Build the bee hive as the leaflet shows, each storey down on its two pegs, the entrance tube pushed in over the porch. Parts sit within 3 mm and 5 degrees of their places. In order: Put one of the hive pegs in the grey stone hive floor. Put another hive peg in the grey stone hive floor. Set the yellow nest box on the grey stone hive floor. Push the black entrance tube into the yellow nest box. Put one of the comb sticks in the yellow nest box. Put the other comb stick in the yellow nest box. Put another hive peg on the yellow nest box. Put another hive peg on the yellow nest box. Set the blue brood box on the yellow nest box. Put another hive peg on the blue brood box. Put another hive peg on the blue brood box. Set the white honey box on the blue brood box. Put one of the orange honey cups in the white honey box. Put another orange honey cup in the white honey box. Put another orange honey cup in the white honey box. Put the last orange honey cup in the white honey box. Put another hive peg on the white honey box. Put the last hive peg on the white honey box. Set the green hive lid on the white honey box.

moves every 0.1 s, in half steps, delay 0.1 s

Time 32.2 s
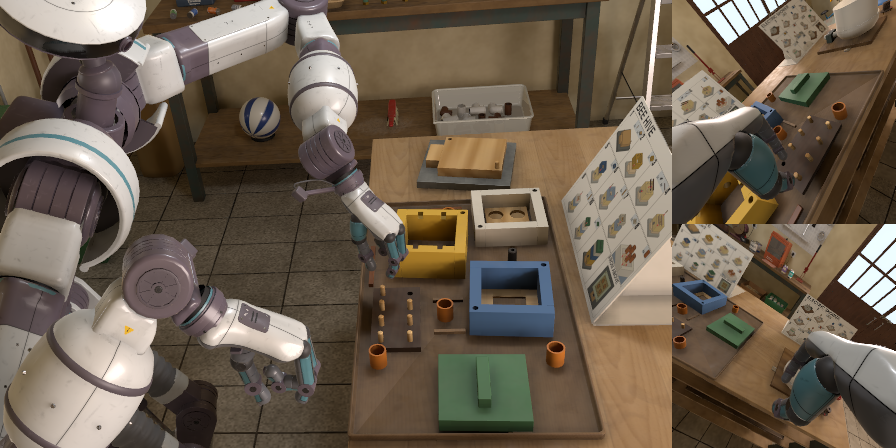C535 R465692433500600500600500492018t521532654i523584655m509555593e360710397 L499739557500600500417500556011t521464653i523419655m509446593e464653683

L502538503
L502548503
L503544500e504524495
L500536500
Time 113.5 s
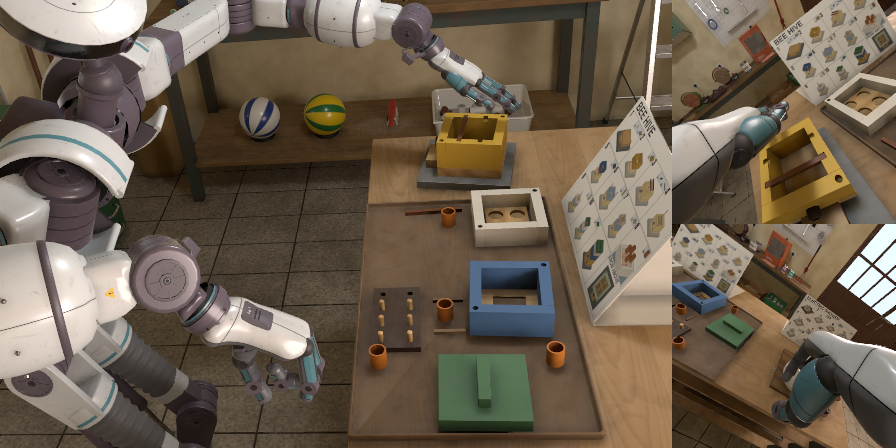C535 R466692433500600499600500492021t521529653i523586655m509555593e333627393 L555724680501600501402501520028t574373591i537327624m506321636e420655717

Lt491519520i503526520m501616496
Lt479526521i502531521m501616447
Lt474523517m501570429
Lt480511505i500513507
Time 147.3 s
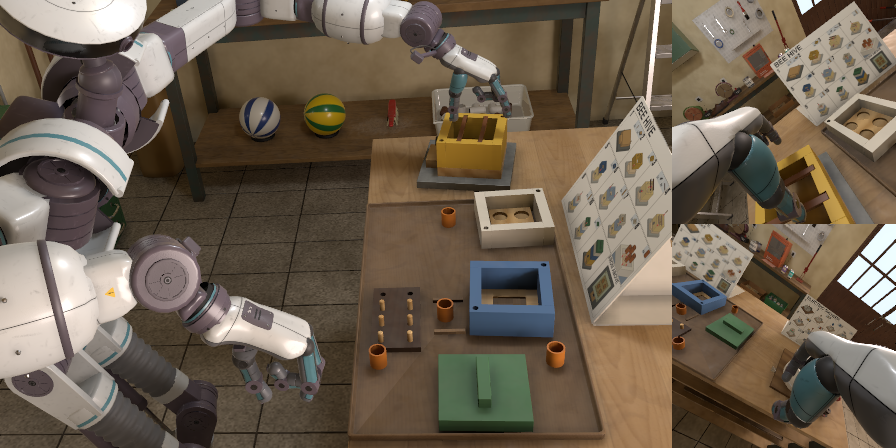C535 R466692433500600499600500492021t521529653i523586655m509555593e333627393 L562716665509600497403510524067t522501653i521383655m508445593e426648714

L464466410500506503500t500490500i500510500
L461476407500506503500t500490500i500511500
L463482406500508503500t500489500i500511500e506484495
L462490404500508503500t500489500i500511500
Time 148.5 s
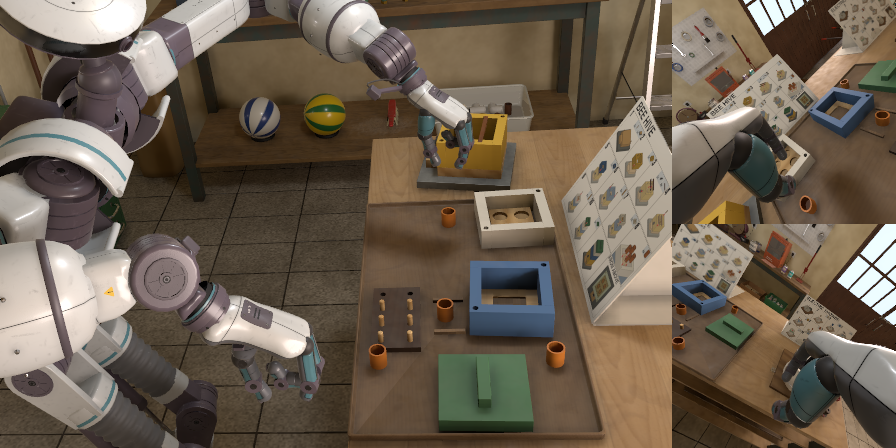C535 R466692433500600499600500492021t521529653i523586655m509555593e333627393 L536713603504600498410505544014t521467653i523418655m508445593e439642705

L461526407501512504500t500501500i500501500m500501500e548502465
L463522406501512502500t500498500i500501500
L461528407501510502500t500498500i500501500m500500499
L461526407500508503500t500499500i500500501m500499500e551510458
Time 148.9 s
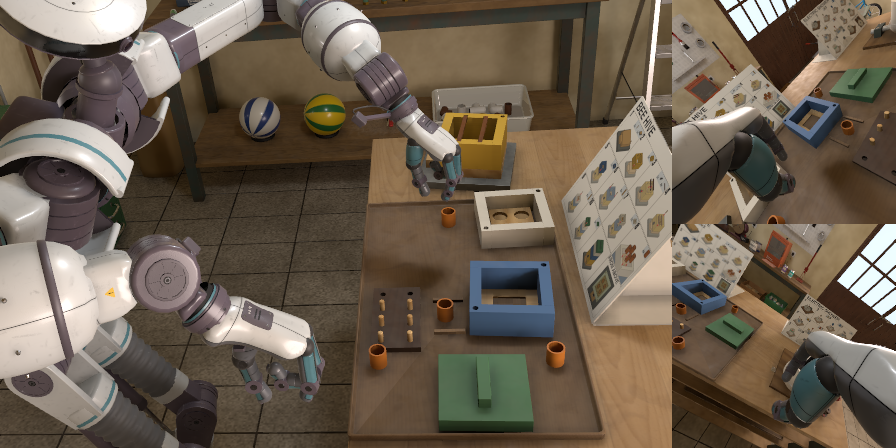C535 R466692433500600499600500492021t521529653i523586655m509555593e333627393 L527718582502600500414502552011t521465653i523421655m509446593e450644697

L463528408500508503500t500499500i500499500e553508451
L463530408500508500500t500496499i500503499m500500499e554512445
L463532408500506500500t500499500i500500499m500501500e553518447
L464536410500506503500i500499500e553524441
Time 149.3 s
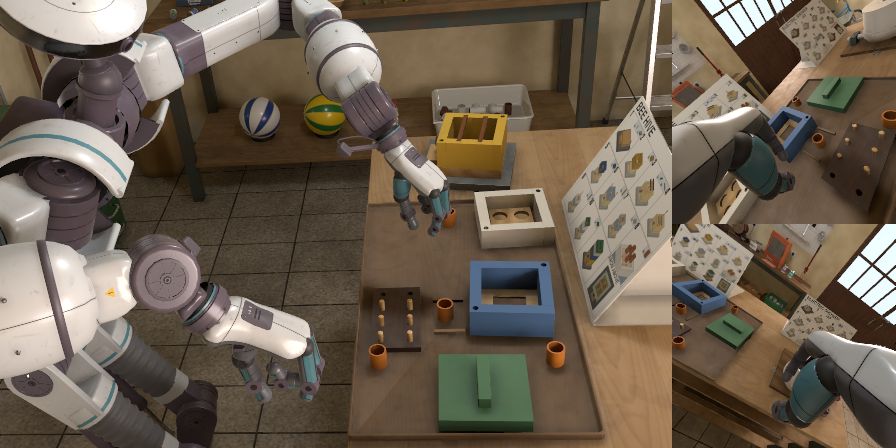C535 R466692433500600499600500492021t521529653i523586655m509555593e333627393 L519725562501600500417501556008t522462653i524422654m509445592e462646686

L465540414500506503500m500500501e551528441
L471542430500504500500e541530448
L478542447e531530458
L489538471500502500500
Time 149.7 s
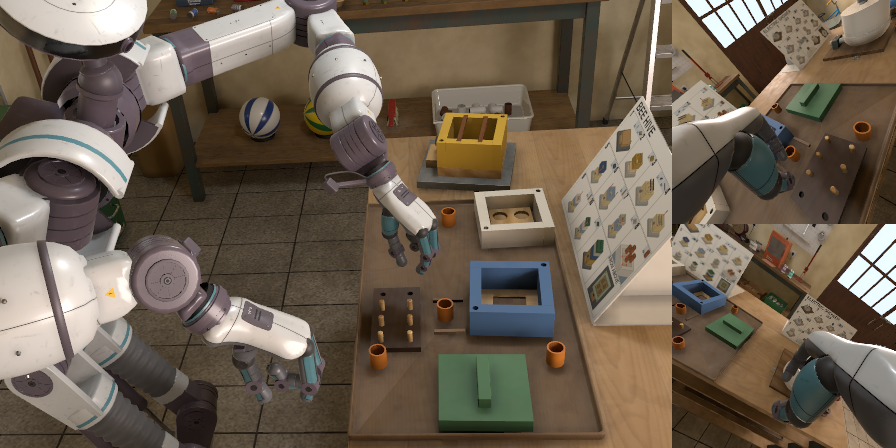C535 R466692433500600499600500492021t521529653i523586655m509555593e333627393 L513734547500600500419500558010t521464653i523420655m509446593e472652674

L496532491
L498518501
hold
L500500500
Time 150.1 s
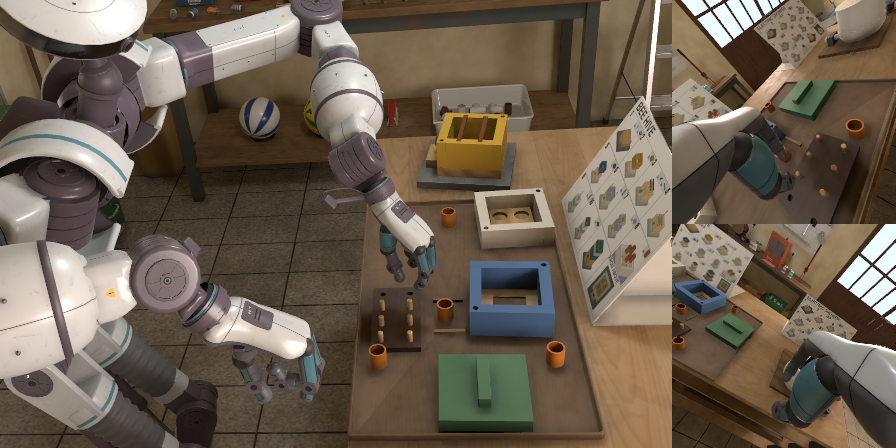C535 R466692433500600499600500492021t521529653i523586655m509555593e333627393 L512739546500600500419500559010t521464653i523420655m509446593e472655673

hold
hold
hold
hold
L500520500
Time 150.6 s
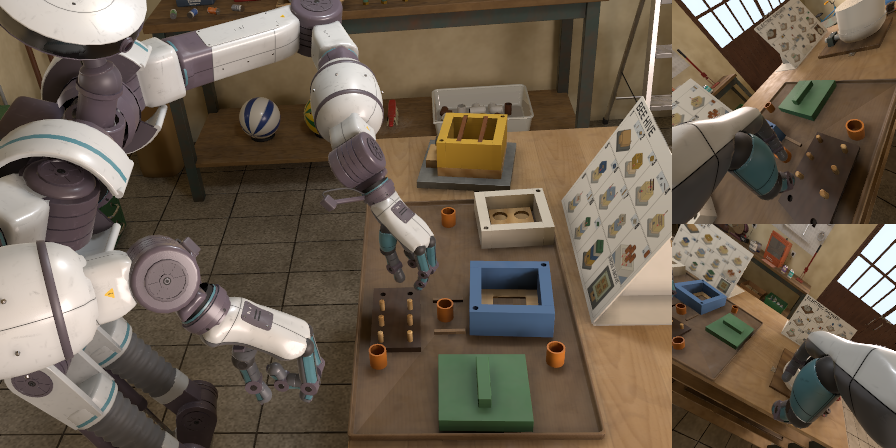C535 R466692433500600499600500492021t521529653i523586655m509555593e333627393 L512739545500600500419500559010t521464653i523420655m509446593e472655673

L500540497
L500550497497500500500e500532497
L502548499
L500538500
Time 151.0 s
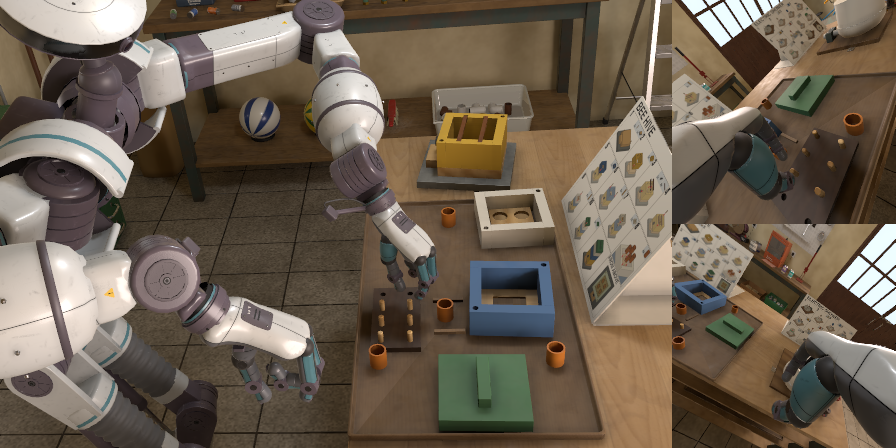C535 R466692433500600499600500492021t521529653i523586655m509555593e333627393 L512747545500600499419500559010t521464653i523420655m509446593e473662672

L499524498
L500510500
hold
hold
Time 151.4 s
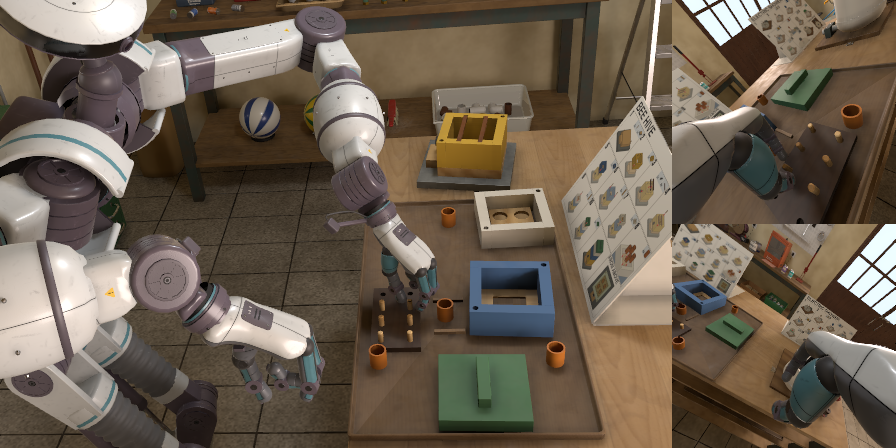C535 R466692433500600499600500492021t521529653i523586655m509555593e333627393 L512751545500600499419500559010t521464653i523420655m509446593e472664671

Lt500499500
Lt500495500i500504500
hold
Lt500496500
Lt500496500i501504500
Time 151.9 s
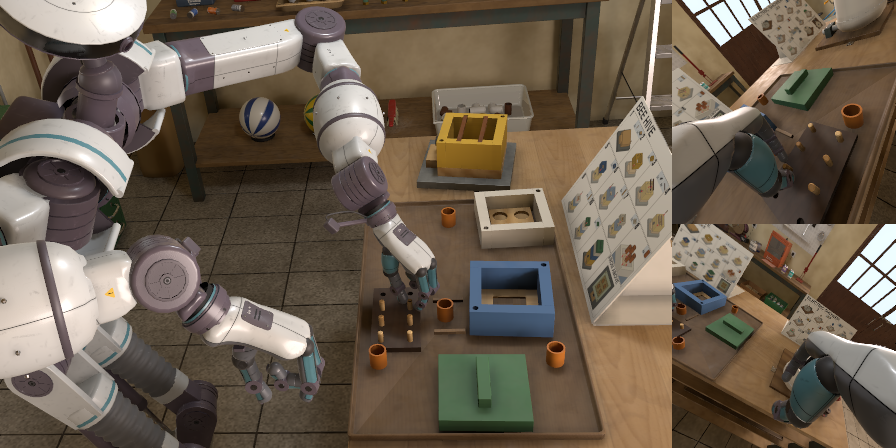C535 R466692433500600499600500492021t521529653i523586655m509555593e333627393 L512751545500600499419501559004t522459653i524424655m509446593e472664672

hold
Lt500496500i501504500
Lt500496500i500504500
Lt500496500i500504500
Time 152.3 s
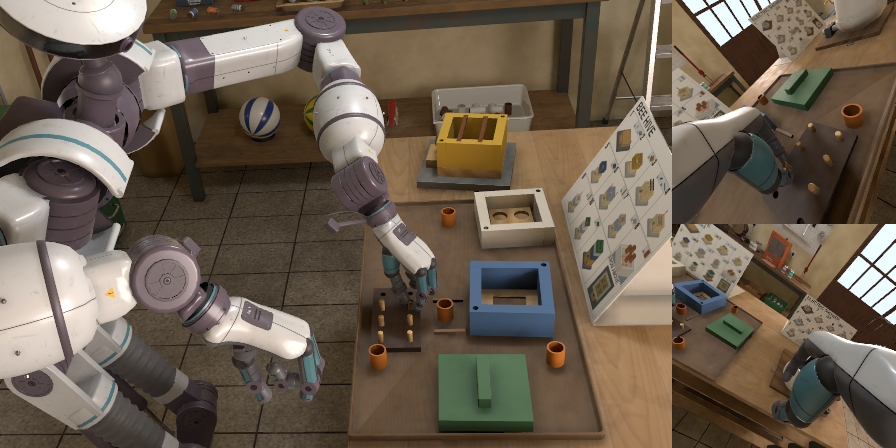C535 R466692433500600499600500492021t521529653i523586655m509555593e333627393 L512751545500600499419501559000t522456653i524427655m509446593e472664672

Lt500499499i500501499
Lt501495498i501505498m500500498
Lt501491497i502508497m500501496
Li502509497
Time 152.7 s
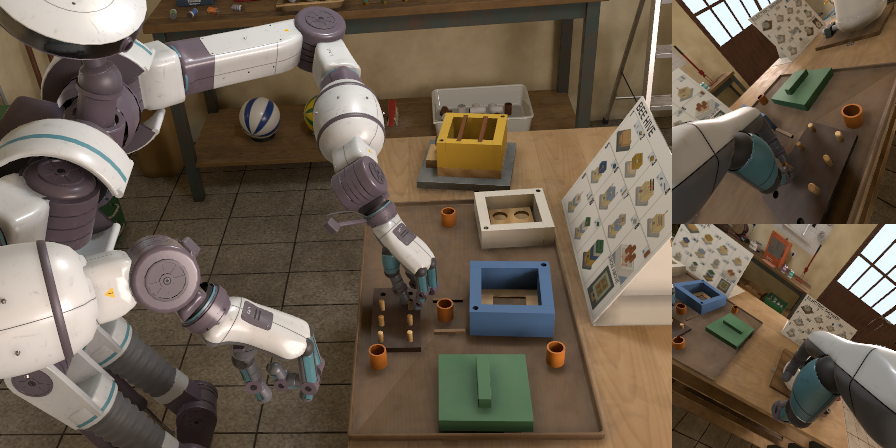C535 R466692433500600499600500492021t521529653i523586655m509555593e333627393 L512751545500600499419501559000t522455653i525429654m509446591e472664672

Lt501491497m500500496
Li501509497m500500496
Lm500500496
Lm500500496
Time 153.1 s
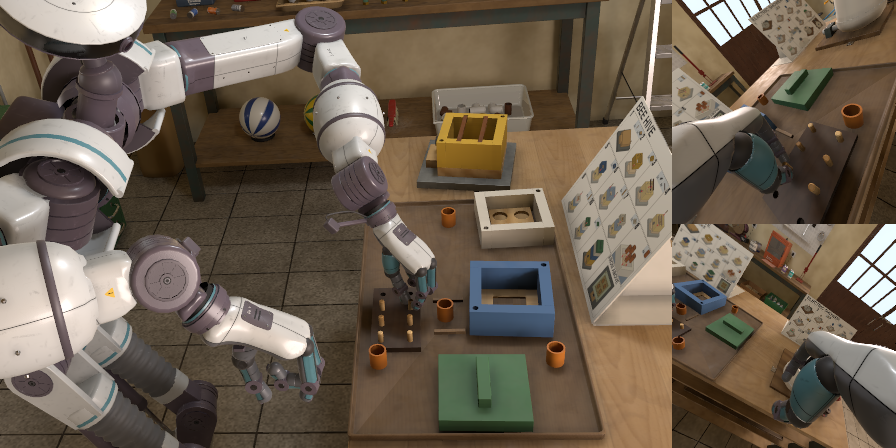C535 R466692433500600499600500492021t521529653i523586655m509555593e333627393 L512751545500600499419501559000t522454652i525429654m509446586e472664672

L500496500
L500482500m500500496
L501466504
L504458522500498500500m500500496e488468521
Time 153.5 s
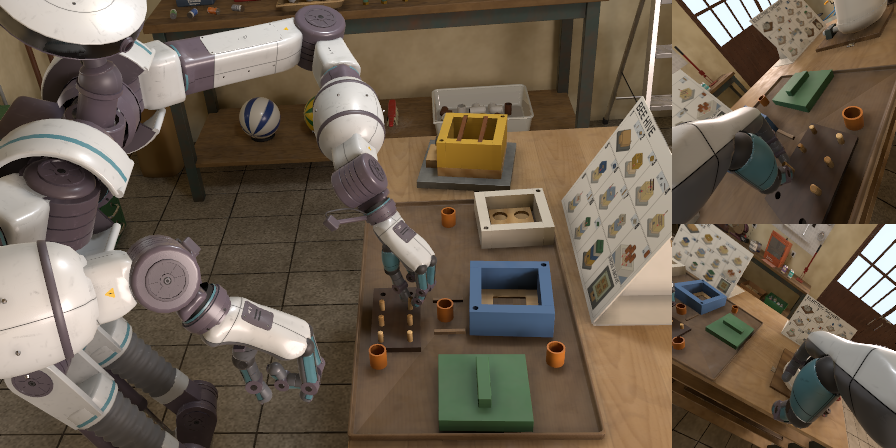C535 R466692433500600499600500492021t521529653i523586655m509555593e333627393 L512748545500600499419501559000t522454652i525429654m509446582e472662672

L509458543500494500500e477464537
L516460570500492500500e461466556
L519464590498490501500m500498499e450470564
L521466599498488501500e442472570
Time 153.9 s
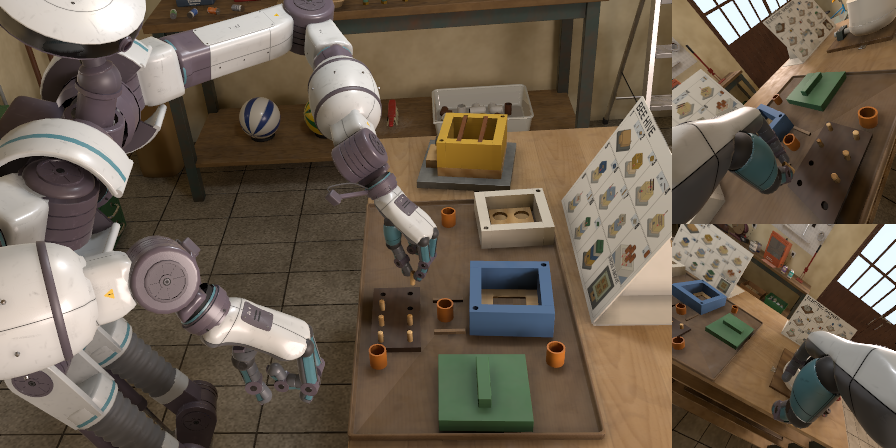C535 R466692433500600500600500492021t521529653i523586655m509555593e333627393 L516739559500600498416501554000t522454652i525429654m509445579e464655684

L522468601500486500500e440476567
L523470599501484502500e439480562
L522472598501482502500e440480557
L523472599501478502500e441484551
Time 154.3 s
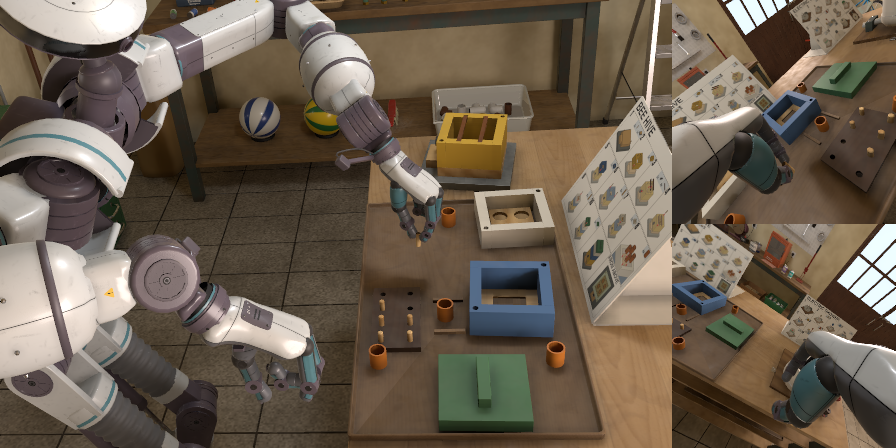C535 R466692433500600500600500492021t521529653i523586655m509555593e333627393 L520732581500600498410501544000t522454652i525429654m509444579e451650697

L523474599503476500500e443488547
L523474599502476499500e444488541
L523474599500474500500e444490539
L525474601500474500500e446492535
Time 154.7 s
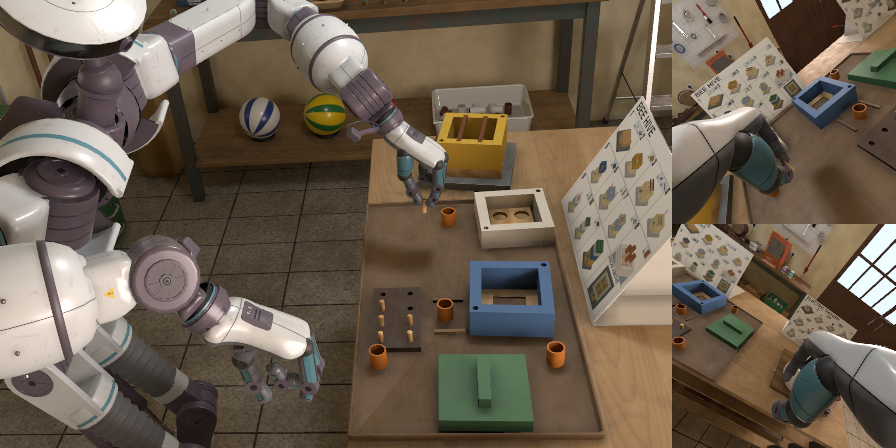C535 R466692433500600500600500492021t521529653i523586655m509555593e333627393 L526726603501600498404501526000t522454652i525429654m509444579e438648707

L523476599503474500500e451494531
L523474599503476500500e453494527
L525474601502476499500e453494524
L525476601502478499500e453494524
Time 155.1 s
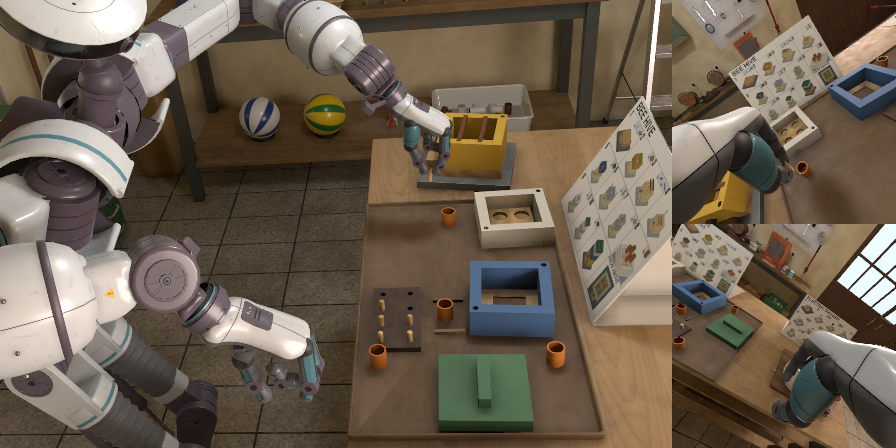C535 R466692433500600500600500492021t521529653i523586655m509555593e333627393 L531720625501600498400501508000t522454652i525429654m509444579e426647714

L522480601501482502500e457500522
L522480601501484502500e461502518
L525480601502484499500e460494517
L525486601502486499500
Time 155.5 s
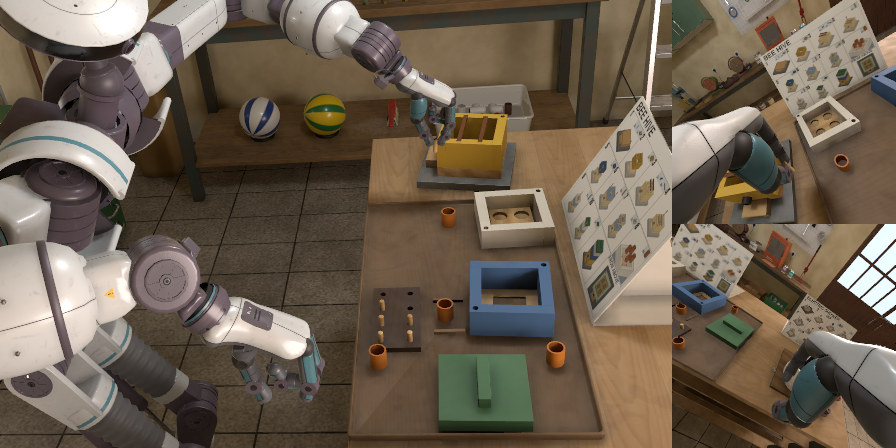C535 R466692433500600500600500492021t521529653i523586655m509555593e333628393 L536717648501600499400501495000t522454652i525429654m509444579e417647718

L524490597500490500500
L515516578501492502500
L513518555502494499500
L507526530
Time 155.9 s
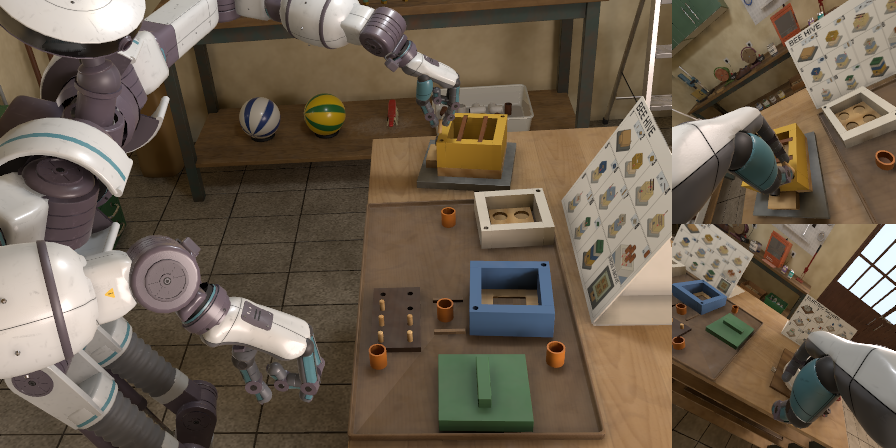C535 R466692433500600499600500492021t521529653i523586655m509555593e333627393 L540717665501600499401501488000t521454652i525429654m509444579e413648719

L503528510
L500518500
hold
L499500498
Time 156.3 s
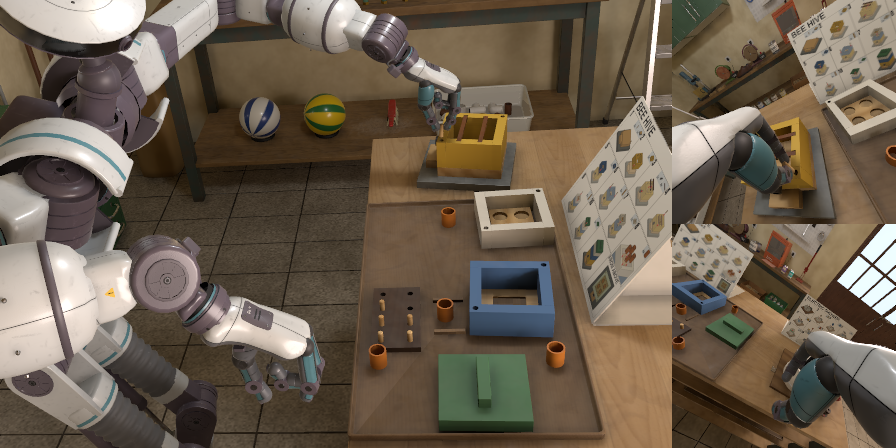C535 R466692433500600499600500492021t521529653i523586655m509555593e333627393 L540721666501600499401501488000t521454652i525429654m509444579e413649720

L499502498500498500500
L500502500
hold
hold
hold
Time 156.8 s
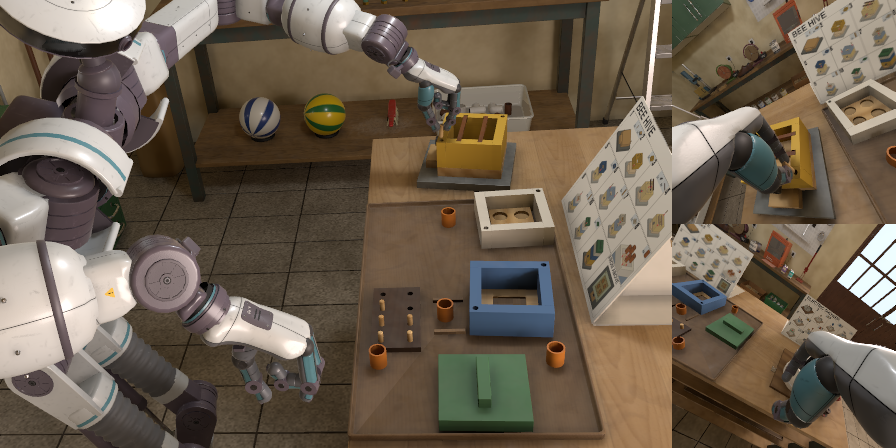C535 R466692433500600499600500492021t521529653i523586655m509555593e333627393 L540721666501600499401501487000t521454652i525429654m509444579e413649719

hold
L500500500500500497500
L499502498t503491498i501508498
L497502500500500497500
L498502501499500496500
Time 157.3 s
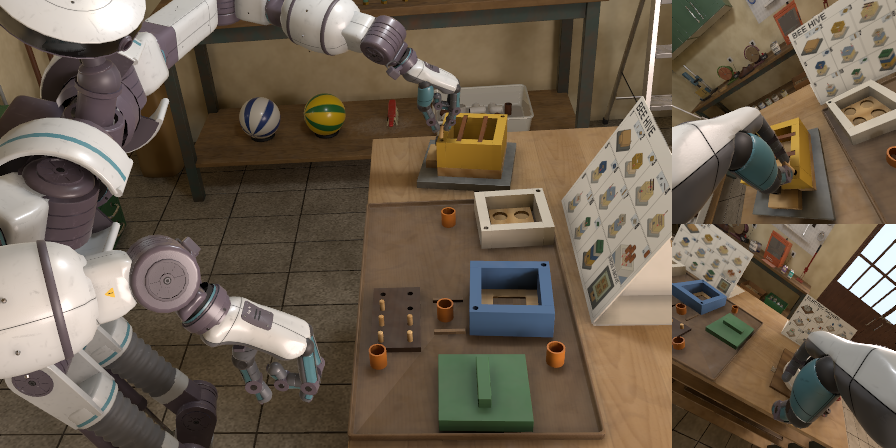C535 R466692433500600499600500492021t521529653i523586655m509555593e333627393 L540721666503600499401503487000t522454653i525429655m509444579e412650720

L498502501499500496500
L499504498502500496500
L499502498502500496500
L499502498500500497500
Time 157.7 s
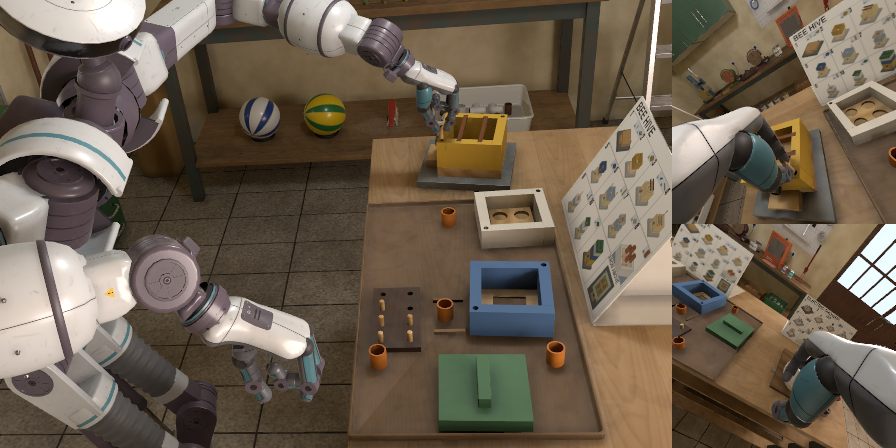C535 R466692433500600499600500492021t521529653i523586655m509555593e333627393 L540722666506600500401506487000t522454653i525429655m509444579e411651720

L500502500499500496500
L500502500499500496500
L497502500500500497500
L500504500500500497500
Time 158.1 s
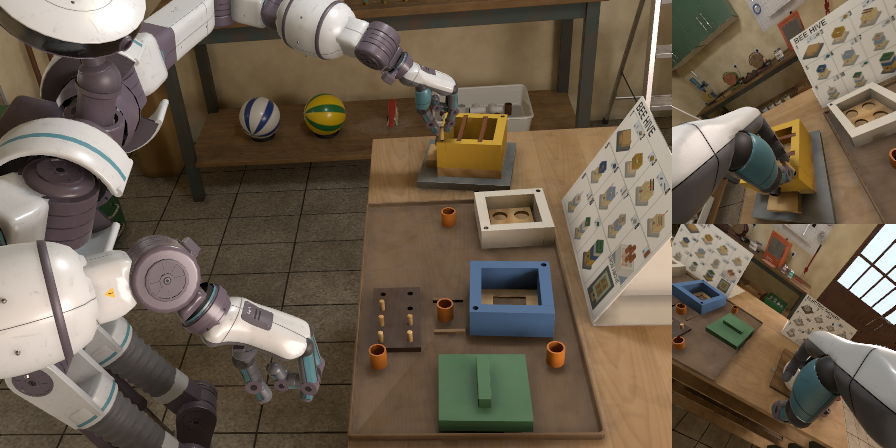C535 R466692433500600499600500492021t521529653i523586655m509555593e333627393 L540722666508600500401508487000t522454653i525429655m509444579e410651721

L500508500
L500510500
L500512500e504496499
L500512500
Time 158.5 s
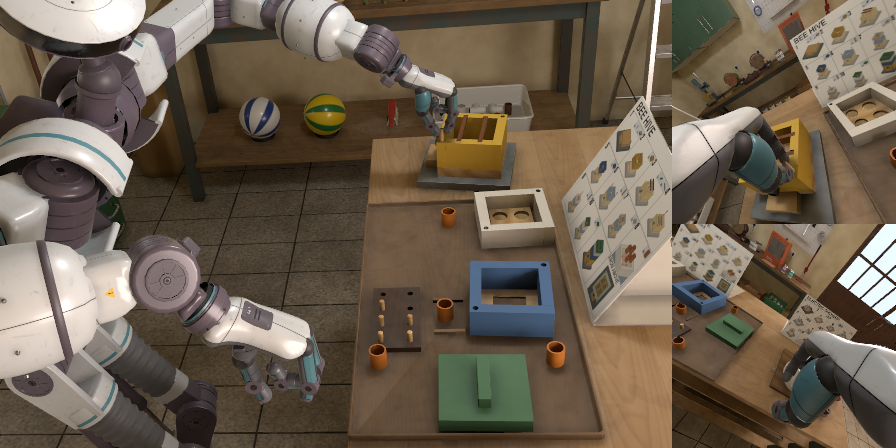C535 R466692433500600499600500492021t521529653i523586655m509555593e333627393 L540724666509600500401509487000t523454653i525429655m509444579e410651721

L500514500t501492497i501509497
L501506502
L498512501
L500508500
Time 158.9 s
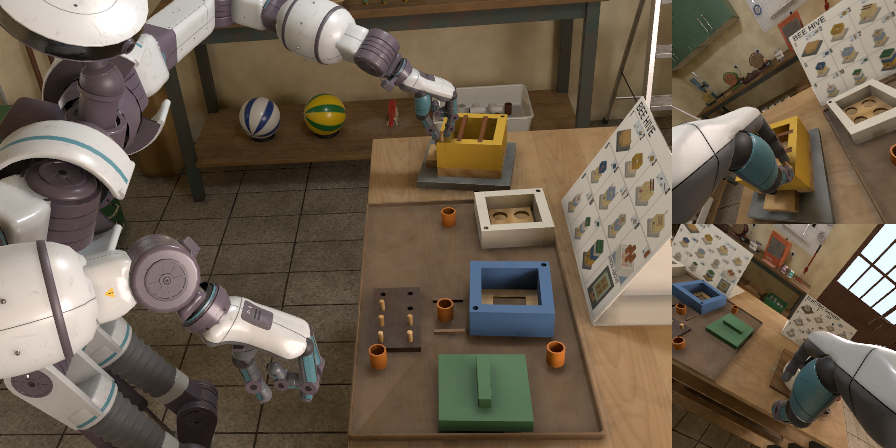C535 R466692433500600499600500492021t521529653i523586655m509555593e333628393 L540727666509600500401509487000t522454653i524429655m509444579e410651721

hold
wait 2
L500500500t500496499i500504499
Lt500499500i500501500
Lt500501500i500499500
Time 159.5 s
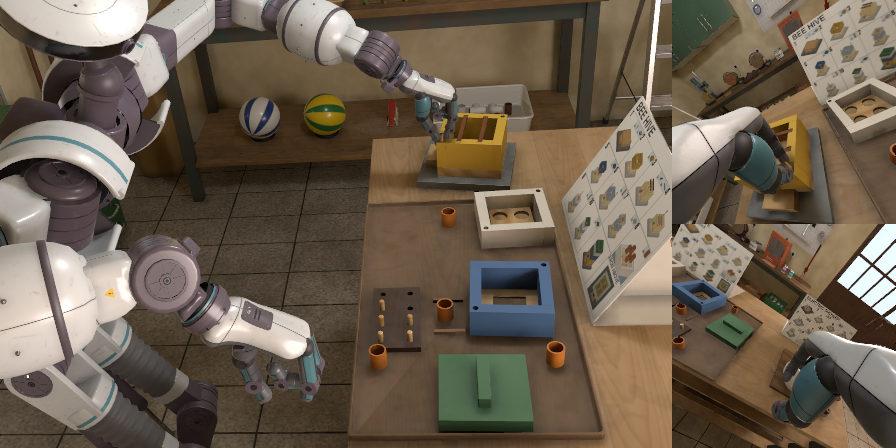C535 R466692433500600499600500492021t521529653i523586655m509555593e333628393 L540727666509600500401509487000t522455653i524429655m509444579e410652721

hold
Lt500501500i500499500
Li500499500
Lt501504500i500496500
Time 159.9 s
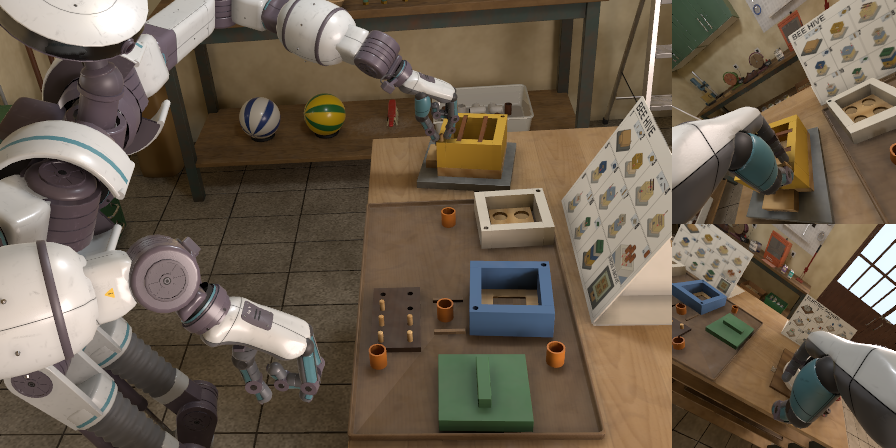C535 R466692433500600499600500492021t521529653i523586655m509555593e333628393 L540727666509600500401509487000t522456653i524427655m509444579e410652721

hold
Lt500503500m500500502
Lt499502500i499499500m500502505
L500490500i499499500m500502509
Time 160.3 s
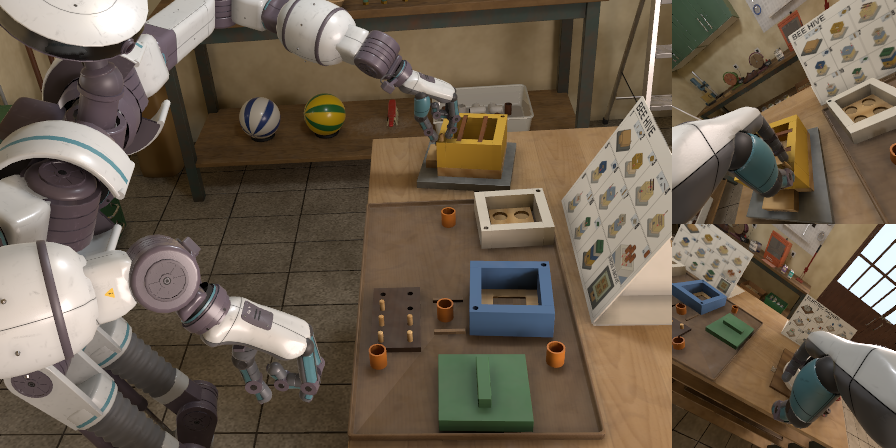C535 R466692433500600499600500492021t521529653i523586655m509555593e333628393 L540727666509600500401509487005t522460653i524423655m509444580e410652721

L500472500m500501505
L498458494500502500500t500503500i500497500m500500503
L493456483m500500503
L486466461500504500500
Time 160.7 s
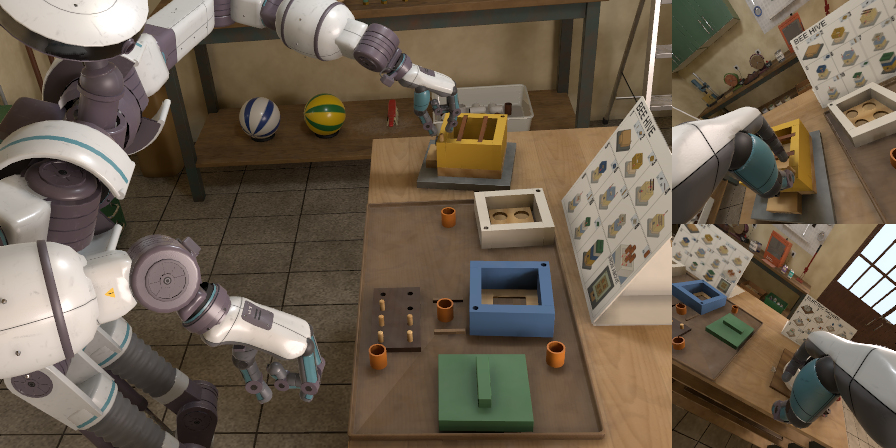C535 R466692433500600499600500492021t521529653i523586655m509555593e333628393 L540721665509600500401509488007t522462653i523422655m509446586e409650721

L478478432501508502500t500501500m500500503e514488495
L471490410501512502500m500500503e523488491
L467500400501512502500e527492490
L464506397500514503500m500500503
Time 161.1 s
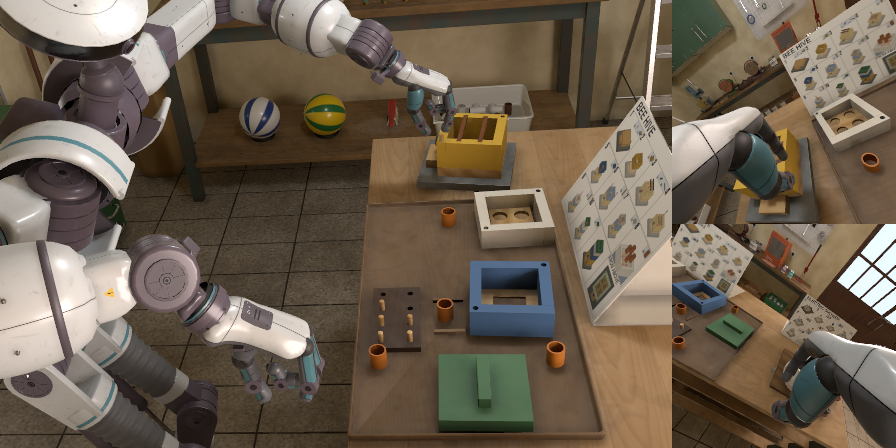C535 R466691433500600499600500492021t521529653i523586655m509555593e333627393 L534716649509600500401509494009t522463653i524420655m509446591e413648719

L464512397500518503500
L467508398500520503500
L465512399501522504500e543494481
L464512397501524504500e545492480
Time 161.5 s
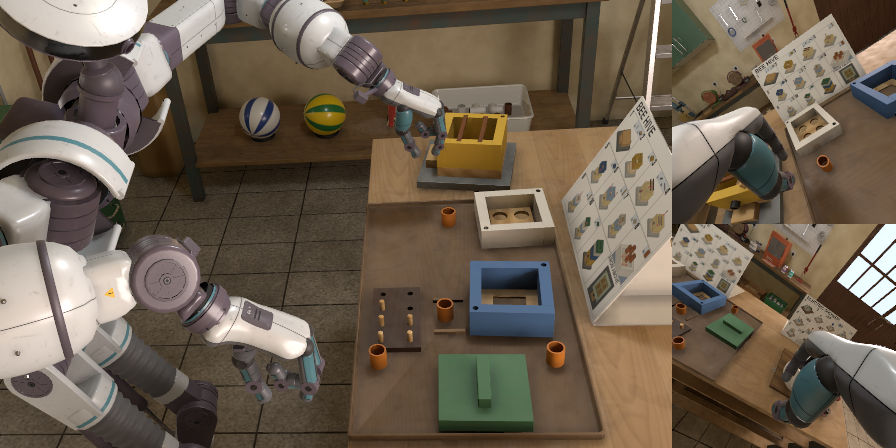C535 R466692433500600499600500492021t521529653i523586655m509555593e333627393 L526719627507600499401507508009t522463653i524420655m509446593e422648716

L464514397500526503500e548494475
L464518397501528504500e551498475
L468512399500528503500e553498471
L465514399500528503500e557498466
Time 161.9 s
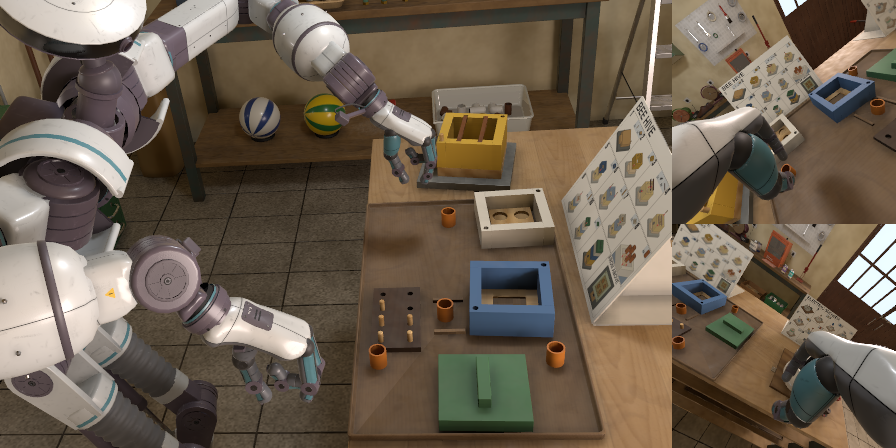C535 R466692433500600499600500492021t521529653i523586655m509555593e333627393 L518722604505600499404505528009t522463653i524420655m509446593e433647710

L465514399500528503500e559498462
L465514399501526504500e564500455
L465516399501522504500e568504448
L465518399500520503500e567508443
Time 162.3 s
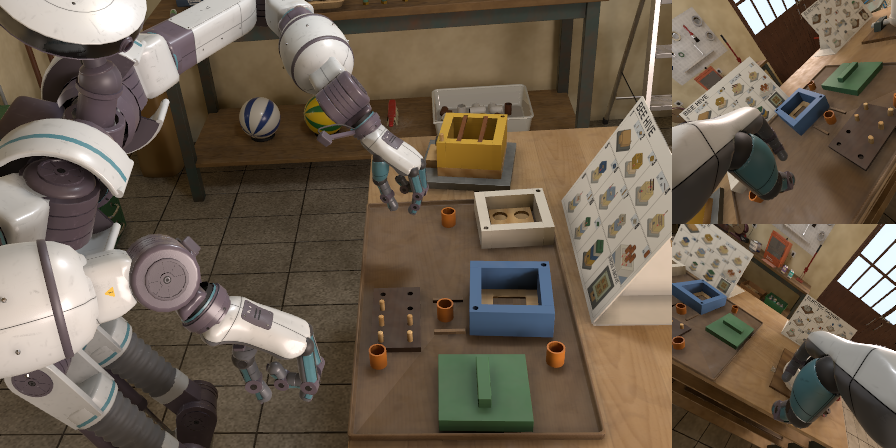C535 R466692433500600499600500492021t521529653i523586655m509555593e333627393 L510725582502600500411502546009t522463653i524420655m509446593e448647700

L467518398498518501500e568508438
L465520399498516501500e570512429
L465524402500514503500e567518429
L469526411500512500500e559522432
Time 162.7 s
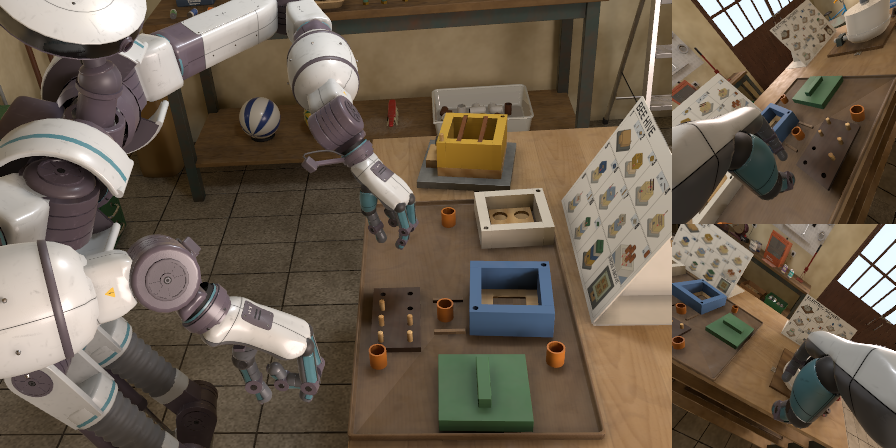C535 R466692433500600499600500492021t521529653i523586655m509555593e333627393 L503729560501600500418500557009t522463653i524420655m509446593e463650685

L477532428500508500500e548526440
L483538453498504501500e530530460
L493534480
L498526497500502500500
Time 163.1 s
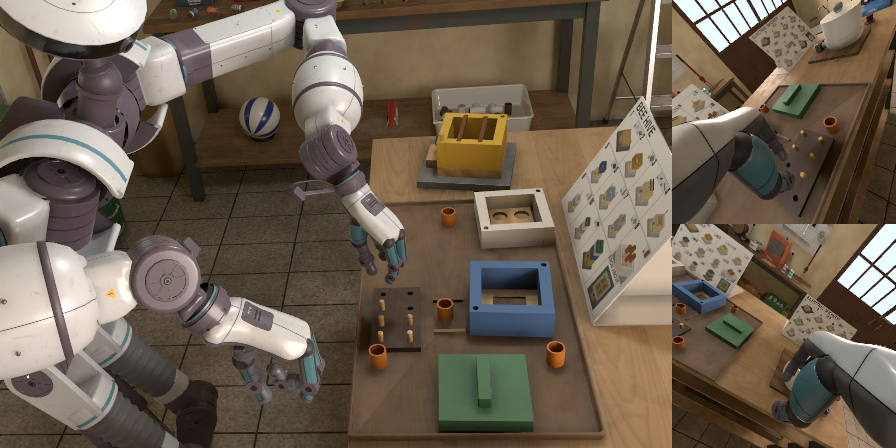C535 R466692433500600499600500492021t521529653i523586655m509555593e333627393 L498737546500600500421500561009t522463653i524420655m509446593e470655676

hold
L500502500
hold
hold
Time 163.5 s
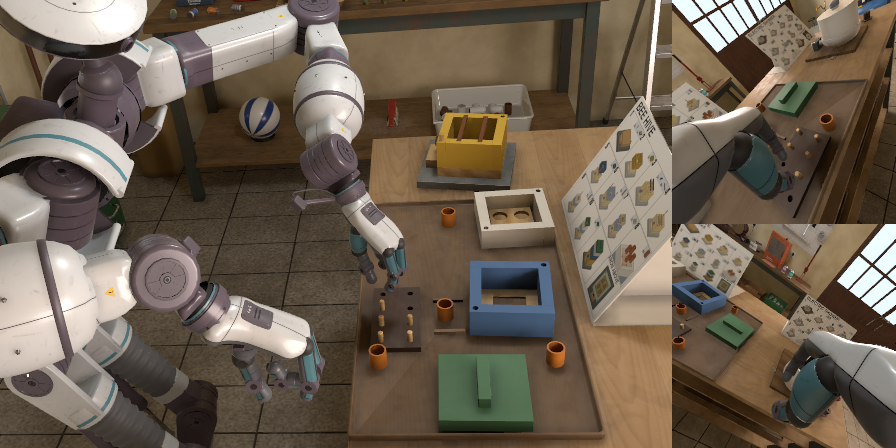C535 R466692433500600499600500492021t521529653i523586655m509555593e333627393 L498739546500600500422500562009t522463653i524420655m509446593e471656675

hold
hold
L500520500
L502540499498498501500
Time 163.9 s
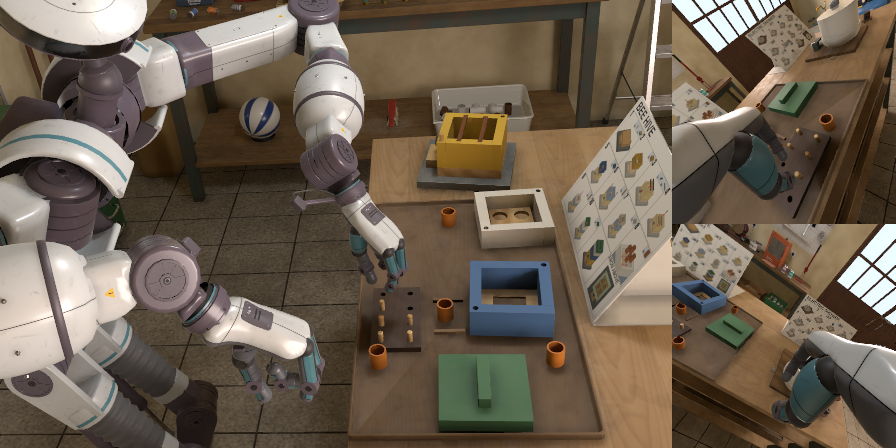C535 R466692433500600499600500492021t521529653i523586655m509555593e333627393 L498740546500600500422500562009t522463653i524420655m509446593e471657675

L502548499
L503544500e499528496
L500536500e500518497
L499524498
